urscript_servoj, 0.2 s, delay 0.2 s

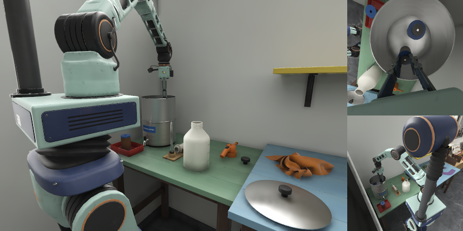R joints -32 46 -6 78 5 56 70, 551 279 266, 0 0 -100, 71 71 0, 27. Torso joints 433. Base. Camera -176 -486 388, 71 68 -20, 69 -72 -1
servoj([-0.5586, 0.8034, -0.1062, 1.3666, 0.0929, 0.9754, 1.2208])
rq_move(206)
set_torso([0.433])
set_base([0.000, 0.000, 0.0000])

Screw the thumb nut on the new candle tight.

servoj([-0.6820, 0.8235, -0.3077, 1.3716, 0.2795, 0.9835, 1.9969])
rq_move(255)
